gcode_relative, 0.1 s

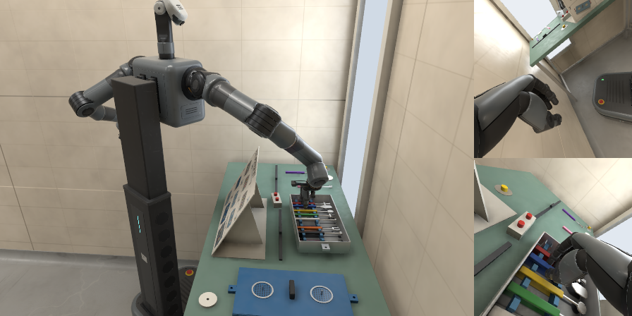R 358 -493 41, -1 0 -100, 73 68 -1, 7, tips 17 36 124, 25 59 125, 6 60 124, -14 43 56. L 113 377 65, 0 0 -100, -71 71 0, 19, tips 17 -29 123, 25 -65 124, 6 -64 124, -13 -40 67. Base. Camera -715 -1175 810, 64 65 -40, 71 -70 -1

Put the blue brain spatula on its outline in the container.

T1 G91 G1 X-0.4 Y0.2 Z-0.5 A0.0 B0.0 C0.0 S0.0
T2 G91 G1 X0.0 Y0.0 Z0.0 A0.0 B0.0 C0.0 S19.1
